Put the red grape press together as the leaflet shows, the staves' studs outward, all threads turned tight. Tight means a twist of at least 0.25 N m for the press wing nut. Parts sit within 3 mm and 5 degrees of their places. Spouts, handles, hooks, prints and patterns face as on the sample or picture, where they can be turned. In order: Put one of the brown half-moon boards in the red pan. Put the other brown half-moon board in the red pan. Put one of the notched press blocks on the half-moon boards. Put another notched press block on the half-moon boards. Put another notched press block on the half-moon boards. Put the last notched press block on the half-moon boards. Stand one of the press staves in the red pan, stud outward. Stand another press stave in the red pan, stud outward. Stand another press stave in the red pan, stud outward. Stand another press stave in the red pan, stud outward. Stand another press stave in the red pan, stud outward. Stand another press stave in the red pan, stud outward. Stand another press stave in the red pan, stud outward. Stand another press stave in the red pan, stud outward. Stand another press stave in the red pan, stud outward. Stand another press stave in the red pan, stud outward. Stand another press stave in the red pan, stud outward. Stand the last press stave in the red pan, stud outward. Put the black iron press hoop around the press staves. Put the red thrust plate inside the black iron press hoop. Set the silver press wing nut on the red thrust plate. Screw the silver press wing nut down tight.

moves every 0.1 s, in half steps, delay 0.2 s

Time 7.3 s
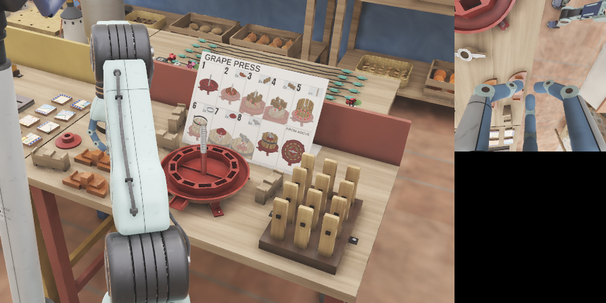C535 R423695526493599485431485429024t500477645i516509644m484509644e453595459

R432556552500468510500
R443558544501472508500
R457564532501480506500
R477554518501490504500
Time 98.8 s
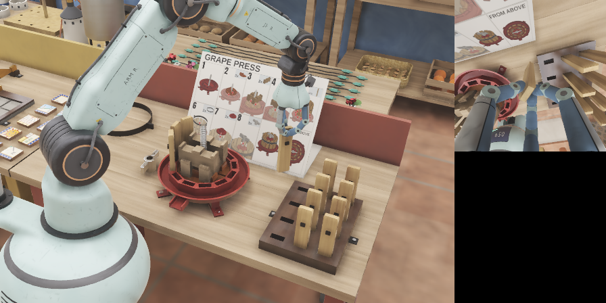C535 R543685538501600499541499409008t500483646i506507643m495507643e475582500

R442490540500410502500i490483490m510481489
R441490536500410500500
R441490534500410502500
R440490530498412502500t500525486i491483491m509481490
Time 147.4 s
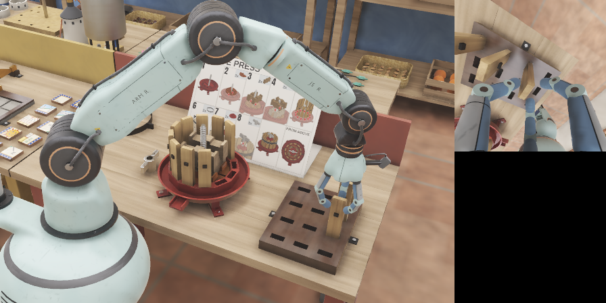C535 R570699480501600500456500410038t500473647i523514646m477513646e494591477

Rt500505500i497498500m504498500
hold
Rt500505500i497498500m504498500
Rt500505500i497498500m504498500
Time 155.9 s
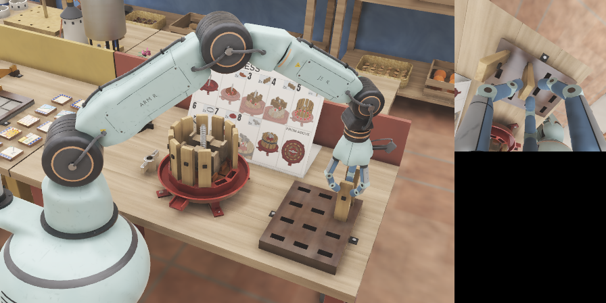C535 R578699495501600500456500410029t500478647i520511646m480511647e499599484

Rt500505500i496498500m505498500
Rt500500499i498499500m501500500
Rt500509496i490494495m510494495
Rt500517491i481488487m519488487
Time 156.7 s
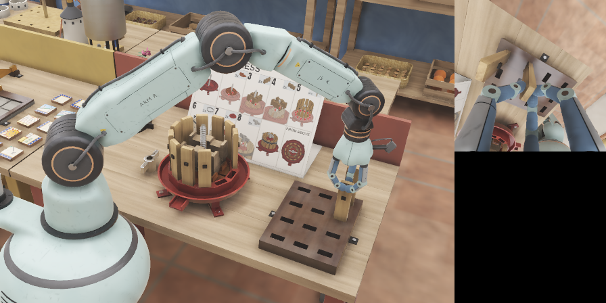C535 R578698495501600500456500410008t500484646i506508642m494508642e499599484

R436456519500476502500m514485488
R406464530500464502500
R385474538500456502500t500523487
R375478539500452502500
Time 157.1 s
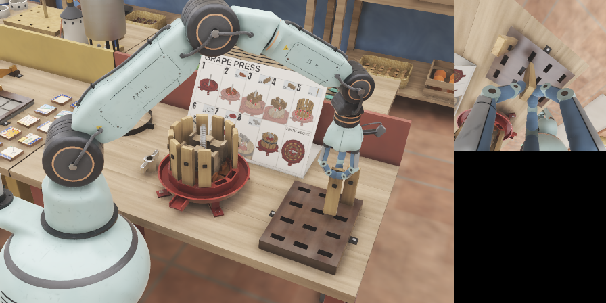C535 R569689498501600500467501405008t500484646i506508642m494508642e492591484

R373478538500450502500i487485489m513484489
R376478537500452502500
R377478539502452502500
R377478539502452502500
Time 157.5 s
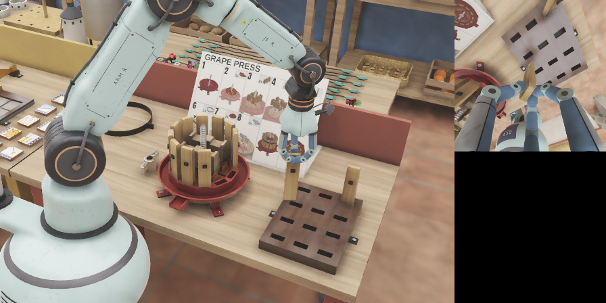C535 R542684506501600501503501400008t500484646i506508642m494508643e473575487

R375478539500452502500i488484489m512483488
R379478539500452502500
R388482535500456502500
R421500524502468502500
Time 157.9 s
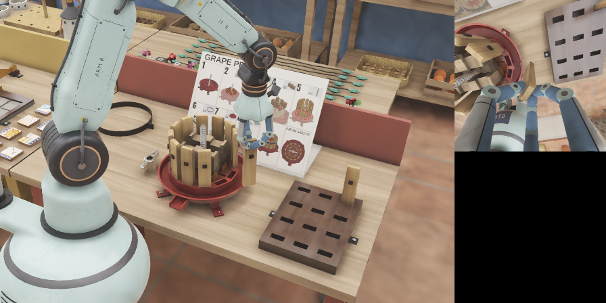C535 R515679515501600501538501407008t500483646i506507642m494507643e453565486

R460516513503482504500
R485514507
R496506503t500524486i489484489m511483489
hold
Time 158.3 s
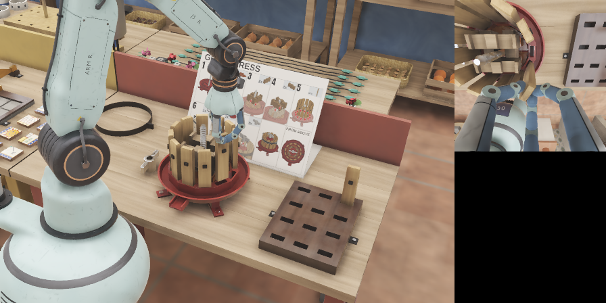C535 R501680520500600502556502417008t500483646i506507642m494507643e443561483

hold
Ri490484490m510483489
hold
hold
R500504502
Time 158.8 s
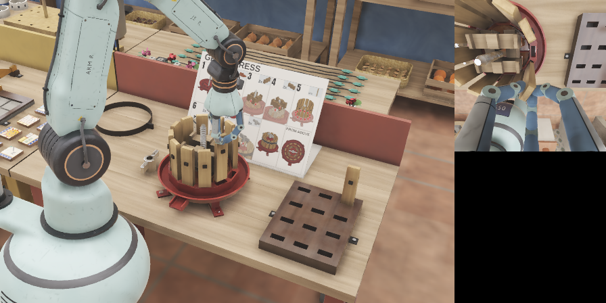C535 R500680520499600502556502417008t500483646i506507642m494507643e443561484

R501510504498500498500
R501524504i491483490m509482490
R500534502
R500538500
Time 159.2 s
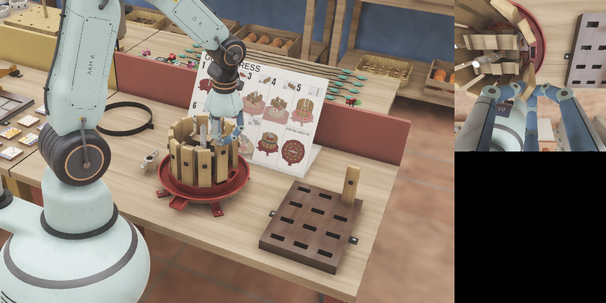C535 R501682520500600502556501417008t500483646i506507642m494507643e444562484

R500534500
R500520500t500525485i492483491m508482490
hold
hold
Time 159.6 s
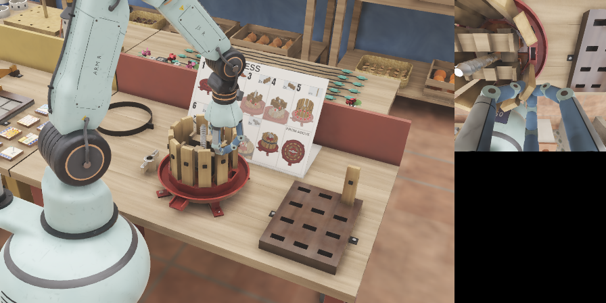C535 R501689520500600501556501417008t500483646i506507642m494507643e448564488

R500502500t500519490i492491494m508490494
R500502500t500507497i498495498m502495498
Rt500499500i501500500m499500500
R500500500t500497500i503501500m497501500
R500484500t500495500i504502500m496502500
R504466499t500491499i513505502m486506502
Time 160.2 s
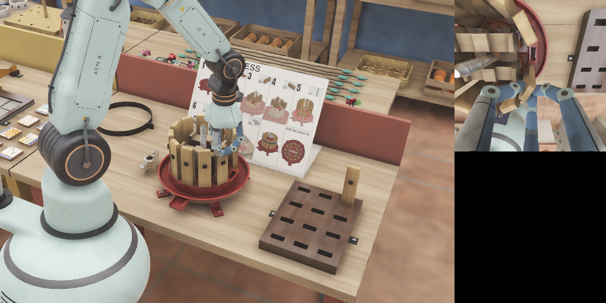C535 R501690520500600502556501417010t500482647i507508643m493508643e449564488

R528464497500510500500t500491500i514505503m485505503
R556474495500520500500t500496500m488504503
R590490491500532500500i506502502
R612504489498540500500
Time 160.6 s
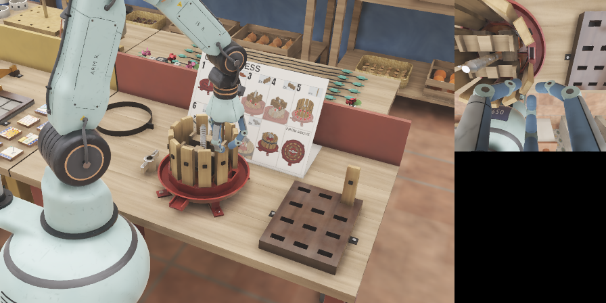C535 R504684520500600502552501414033t500472646i519512645m481512645e449563486

R620512490498542500500i502500501
R620512490500542498500
R622512488500542498500
R622512488498542498500
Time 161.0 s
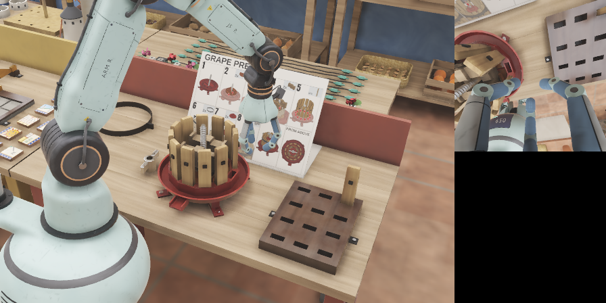C535 R528684517500600501525501403037t500473647i523513646m477514646e465571490

R622512488498544498500
R622512490500542498500
R624512489499542496500
R620512488499542496500
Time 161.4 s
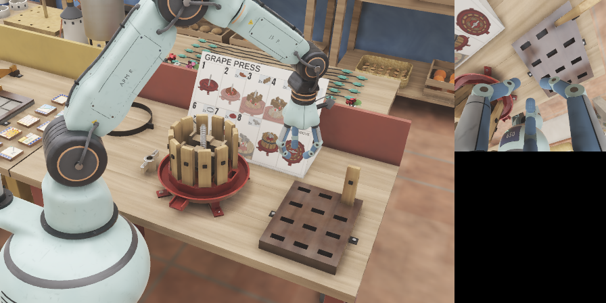C535 R551686515500600500497500400038t500473647i523513646m477514646e479580491

R612512489500540498500
R602514491500536498500
R566528495500524498500
R528540499
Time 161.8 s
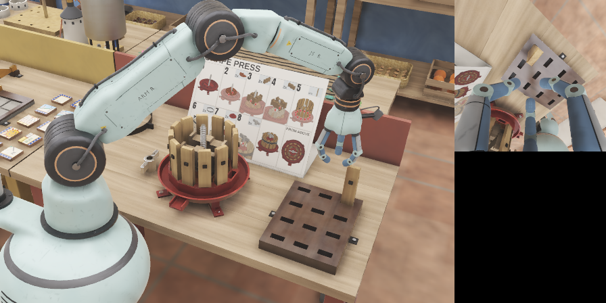C535 R577689512500600500467500406038t500473647i523513646m477514646e496599491

R506540501
R500534500500500498500
R500520500
hold
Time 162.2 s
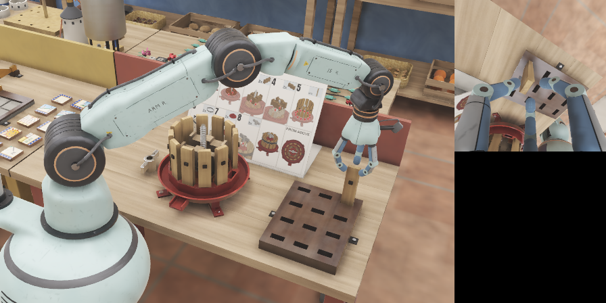C535 R585696511501600499457500410038t500473647i523513646m477514646e503611490

hold
hold
Rt500505500i496498500m503498500
hold
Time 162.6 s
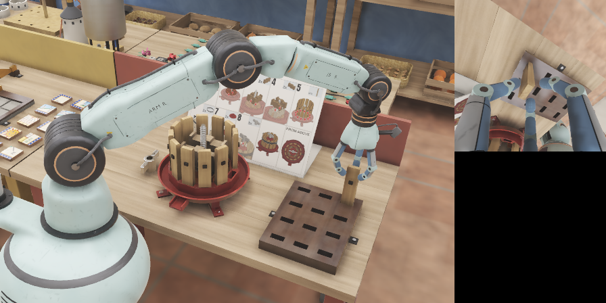C535 R585699511501600499456500410038t500473647i523513646m477514646e504611491

Rt500505500m503497500
Rt500505500i496498500m504497500
Rt500505500i496498500
Rt500505500i496498500m504498500
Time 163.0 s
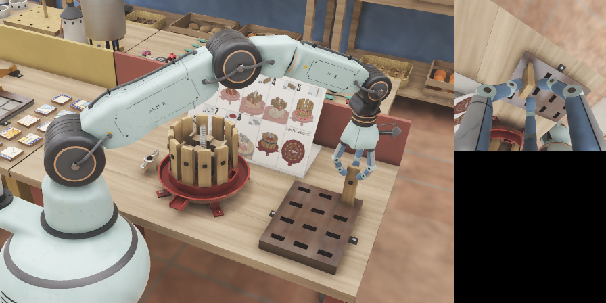C535 R585699511501600499457500410030t500477647i520511646m480512646e504611491

Rt500505500i496498500m504498500
Rt500500499i496497500m504498500
Rt500505497i494496497m505496497
Rt500513493i485490491m515490491
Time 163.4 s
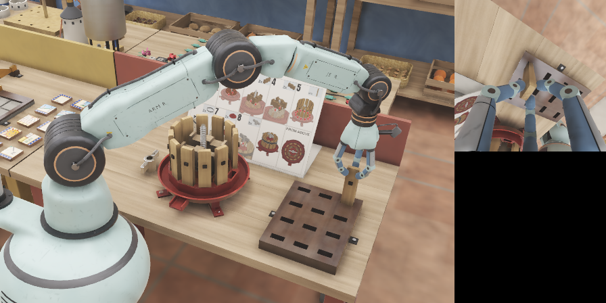C535 R585699511501600499457500410022t500482647i516510647m483510647e504611491

Rt500522489i478486484m522486484
Rt500523487i479485484m521486484
R500488500t500524487i486486489m514486489
R500470500i488485490m512485490
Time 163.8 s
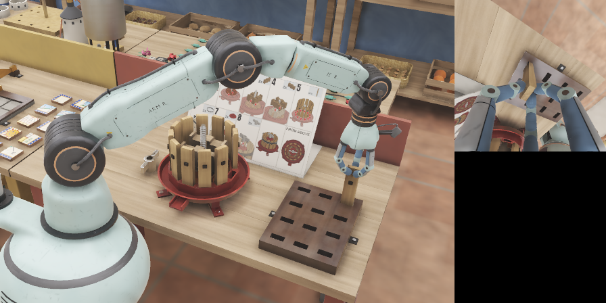C535 R585699511501600499457500410010t500483646i507508643m492508643e504611491

R484456503500492500500t500522488m511485490
R455454510500474500500i489484489m511484490
R422460517500456502500
R395468524500440502500i490483489m510484490
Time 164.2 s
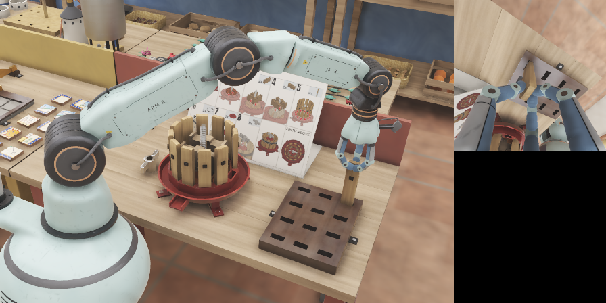C535 R584694511501600500459500409008t500484646i506508643m494508643e502608490

R379476529500430502500
R373478528500426502500
R375478527500426502500t500523487i491483490m509483491
R373478530500426502500
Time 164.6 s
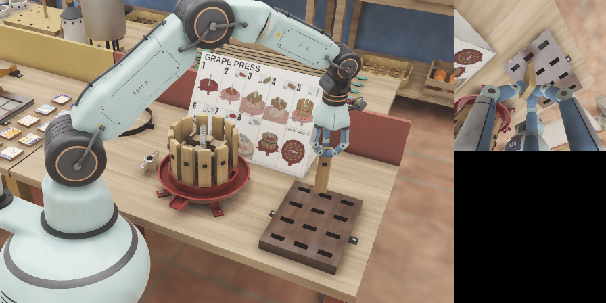C535 R560686517501600500506500400008t500483646i506507643m494507642e482584492

R375478529500428502500t500524486i492483490m507483491
R375478529501428504500
R377478527501428504500i493482491
R383478526500430502500m506483492
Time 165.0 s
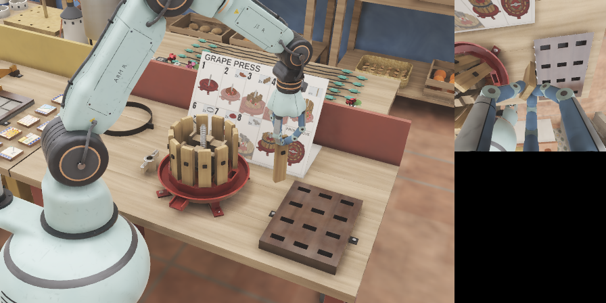C535 R536682523501600501552500415008t500483646i506507643m494507643e467573492

R406490522500444502500
R440510514501464504500i494482491m505482492
R475518508501484504500
R492510503500494502500t500525485i495482492m504482492
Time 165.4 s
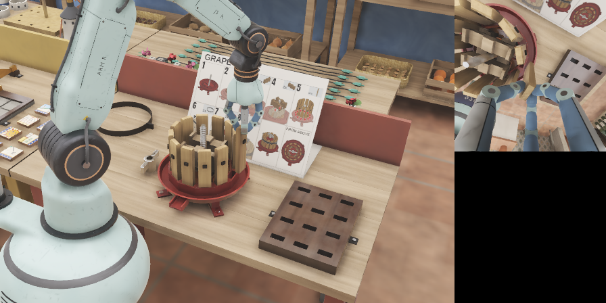C535 R512678528500600501587500450008t500483646i506507643m494507643e451565489

hold
Ri496481492m503482493
hold
hold
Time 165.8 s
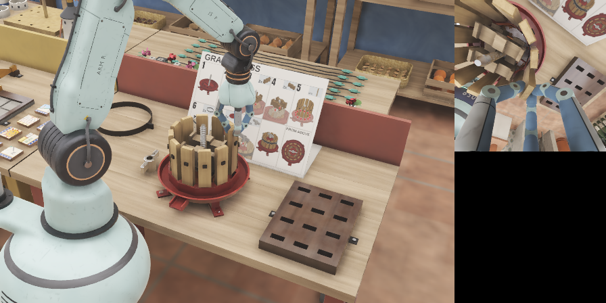C535 R508680529499600501590501457008t500483646i506507643m493507643e450565490

hold
hold
R500512500502500500500
R502522500
R502530498
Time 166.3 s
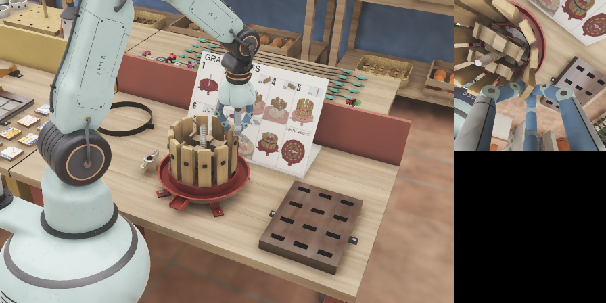C535 R508680529499600501590501456008t500482646i507506643m493506643e451565490

R500532500
R500532500t500526484i497482493
R500526500
hold
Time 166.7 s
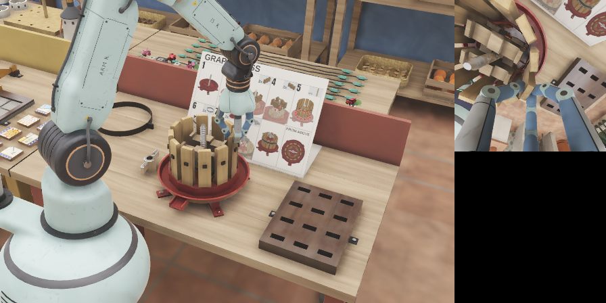C535 R508686529499600502590502457008t500482646i507506643m493506643e453566492

R500504500
hold
hold
R500502500t500521489i495489495m504490496
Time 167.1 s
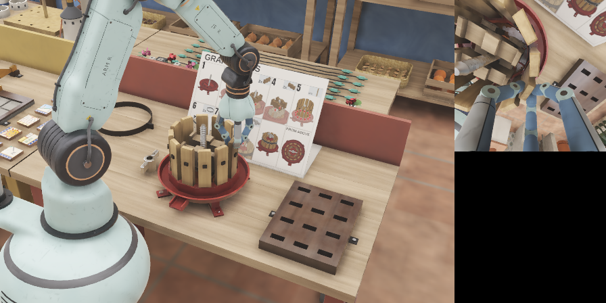C535 R509690529499600502590502457008t500483646i507506643m493506643e455568493

Rt500507497i499496499m501496499
Rt500499500i501500500m499500500
R500500500t500496500i503501500m497501500
R500488500t500495500i505502500m495502500
R500472500t500483499i521510502m480510502
R496456503t500472499i531516503m469516503
R490448510500496500500t500465500i537519503m463519503
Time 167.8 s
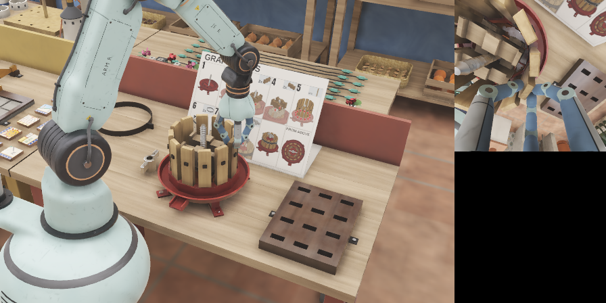C535 R508689529499600502590502457015t500478647i509508643m491508643e455567493

R469460532500488500500t500464500i537520501m463520501
R447478556500478500500t500467501i536520500m464520500
R435490570500474500500m474514499
R431492572500472500500i514508499
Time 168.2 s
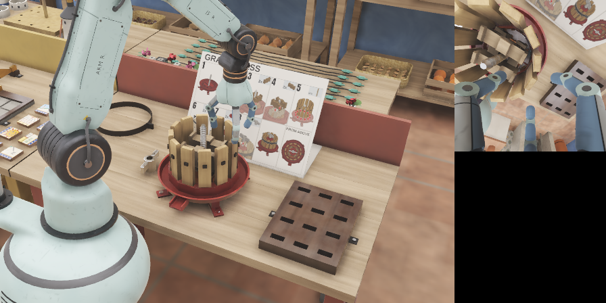C535 R505679532499600502592501460093t500442647i545527647m455527647e449564490

R433494570500472500500t500494499
R433496570502474500500t500496499m499501500
R431498572502474500500t500498499
R431498572500472502500
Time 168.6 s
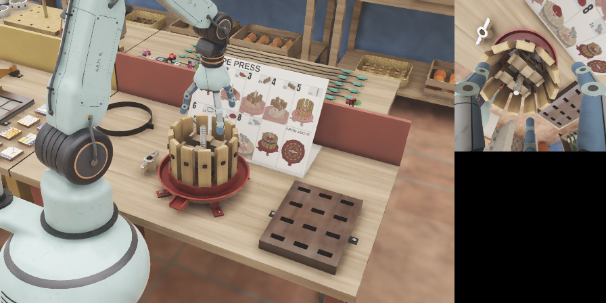C535 R491677548500600501598500480142t500420647i570541647m429541646e444564493

R429502573500472502500t500501500
R431508572502472500500
R433514570502472500500
R435518570500474502500
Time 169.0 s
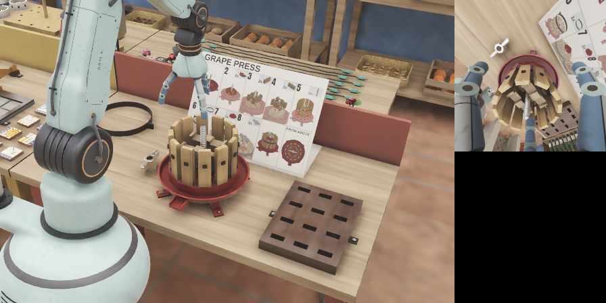C535 R475677564500600501600500500142t500418646i571541647m429541646e441566499

R433524572500474502500
R433528570502474500500
R434532568502474500500
R436534566502474500500
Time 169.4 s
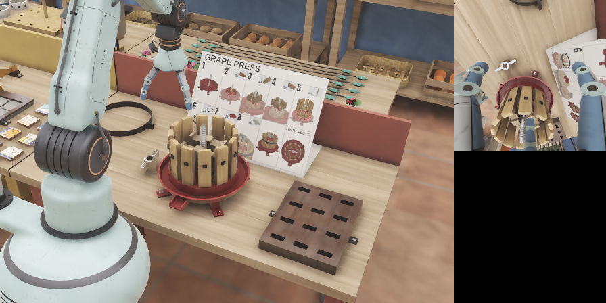C535 R461681579500600501598500520142t500418646i571541647m429541646e439570509

R438540565500474500500
R438542565500476502500
R438546565502476502500
R440548565502476500500
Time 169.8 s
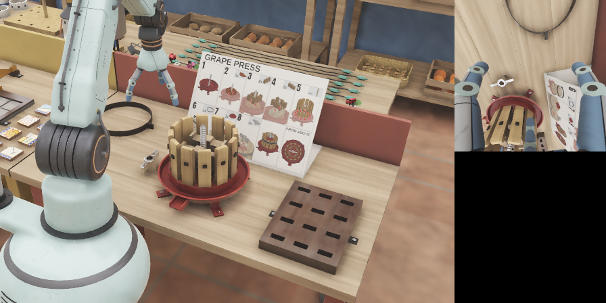C535 R447688594500600501592499539142t500418646i571541647m429541646e435578521

R442550563502476500500
R441552561502476500500
R442552563502478500500
R440552563500478500500
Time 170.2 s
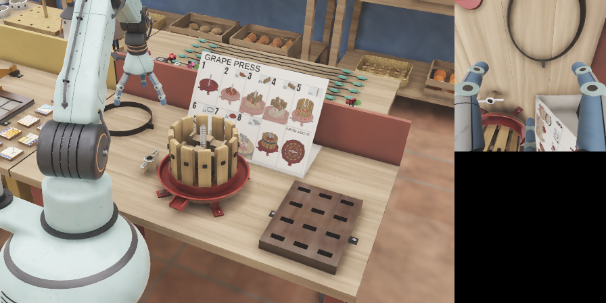C535 R433699608500600501583499555142t500418646i571541647m429541646e430589534

R442552563500476500500
R445552560502478502500
R455556548502482502500
R471558531502488500500
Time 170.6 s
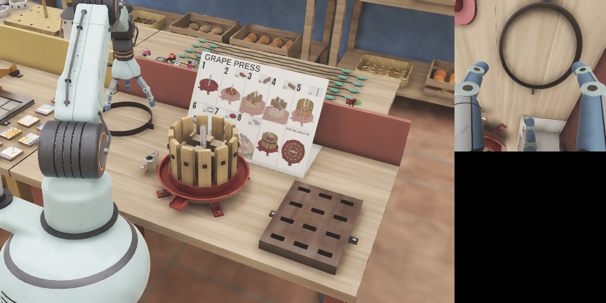C535 R420710621501600500572500569142t500418646i571541647m429541646e424604545

R484550515502494500500
R495536505
hold
R502506500
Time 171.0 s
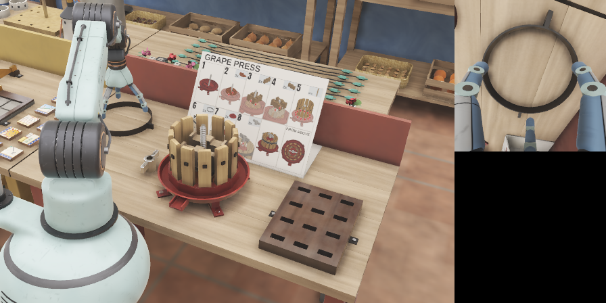C535 R413722629501600500565499576142t500418646i571541647m429541646e419618552

R502500500
hold
R500502500
R500516498
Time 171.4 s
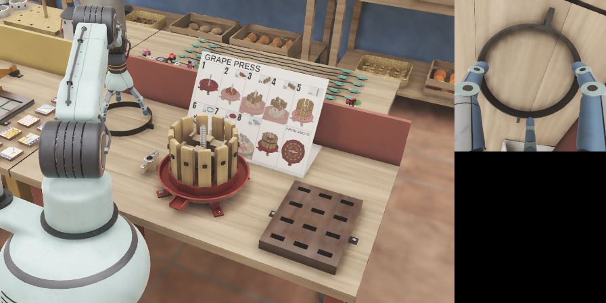C535 R413725629500600501565499576142t500418646i571541647m429541646e419620552

R500530498
R500534500
R500530500
R502518500
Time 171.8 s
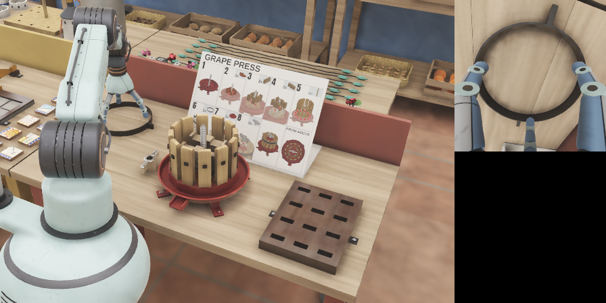C535 R413728629500600501565499576142t500418646i571541647m429541646e419621553

hold
R500500500
hold
hold
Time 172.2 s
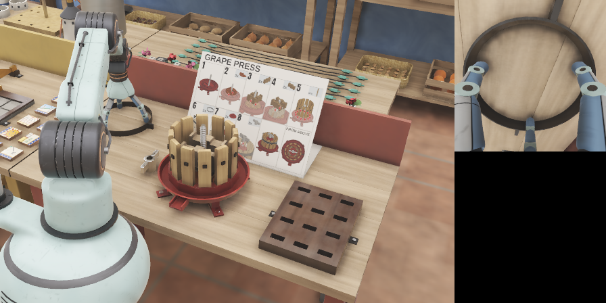C535 R413732629500600501565499576142t500418646i571541647m429541646e419624554

hold
Rt500485492i512507493m487507492
Ri513507492
hold
Rt500493496i508504495m493504496
Rt500491494i512507491m490507493
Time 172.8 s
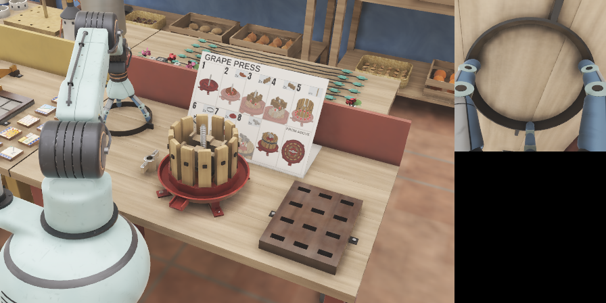C535 R413732629500600501565499576142t500408641i578545643m422545642e419624553

Ri514508490m488508491
Rt500489492i516510487m484511487
Rt500486491
Rt500482488
Rt500481488
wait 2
R500480500
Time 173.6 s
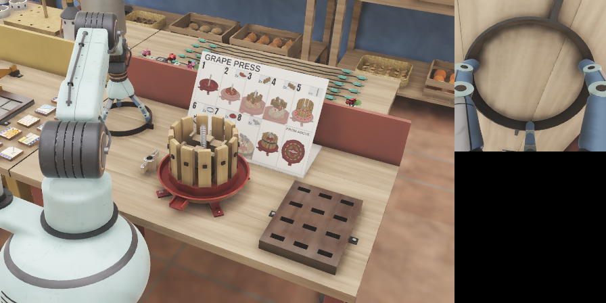C535 R413732629501600501565499576142t500408640i578544642m422544643e419624554

R502456498
R514426486
R527408467
R544406446
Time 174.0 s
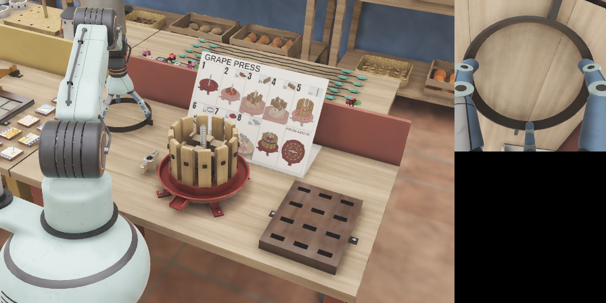C535 R414726628501600501565499576142t500407640i578543642m422544643e419621553

R557414430
R564420422
R564424424
R566424424
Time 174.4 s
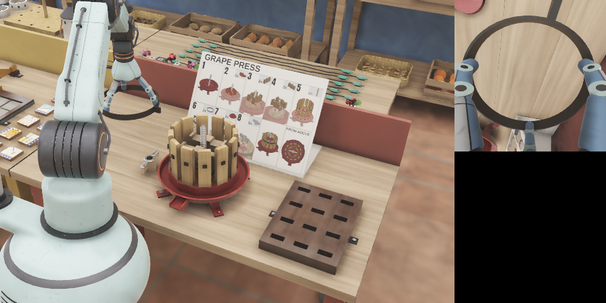C535 R424707616500600502565498576142t500407640i578543642m422544643e425600543

R566426420
R567430418
R571434415
R571442415
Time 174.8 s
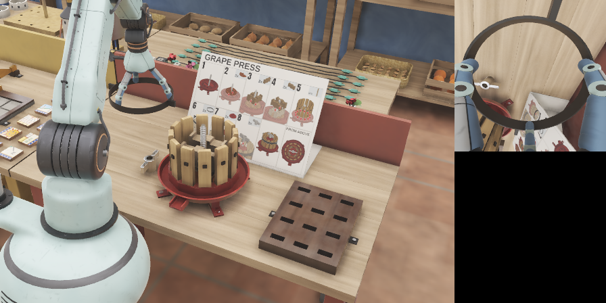C535 R438691599500600502565498576142t500407640i578543642m422544643e431582527

R572450413498500500500
R578458408
R577468406
R577480406
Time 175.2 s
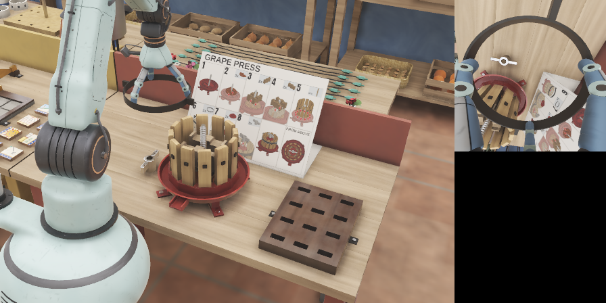C535 R454679580500600502565499576142t500407640i578543642m422543643e436570510

R581488403
R583496403
R579500405
R576506410
